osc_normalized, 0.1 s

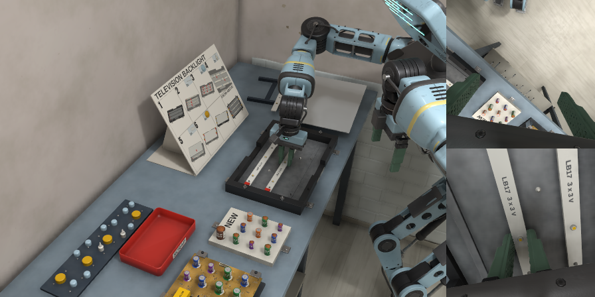R 489 -162 21, 2 0 -100, 85 -52 1, 19. L 342 200 316, -1 -2 -100, -2 100 -2, 110. Base. Camera 831 1127 1025, -8 -81 -59, -100 10 1

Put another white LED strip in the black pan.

[0.000, 0.000, 0.000, 0.000, 0.000, 0.000, 0.35, 0.000, 0.000, 0.000, 0.000, 0.000, 0.000, -1.00, 0.000, 0.000, 0.000]
